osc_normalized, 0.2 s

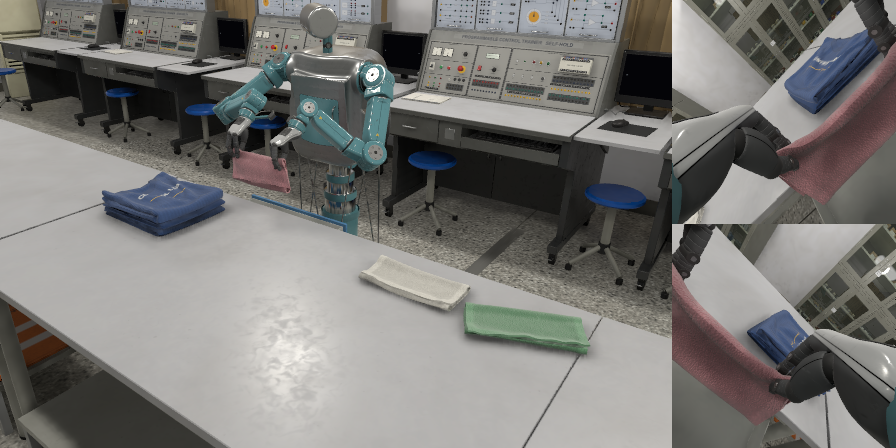R 499 -96 938, 17 2 -99, 98 9 17, 1, tips 15 34 125, 22 51 126, 1 50 125. L 498 112 937, 17 -1 -99, -98 8 -17, 2, tips 15 -34 125, 21 -51 126, 2 -50 127. Base. Camera 1863 1451 1598, -71 -56 -42, -62 79 0

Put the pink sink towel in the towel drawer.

[0.000, 0.000, 0.000, 0.000, 0.000, 0.000, 1.00, 0.000, 0.000, 0.000, 0.000, 0.000, 0.000, 0.000, 0.000, 0.000, 0.000, 0.000, 0.000, 0.000, 0.000, 0.000, 1.00, 0.000, 0.000, 0.000, 0.000, 0.000, 0.000, 0.000, 0.000, 0.000, -0.027, -0.191, 0.001]
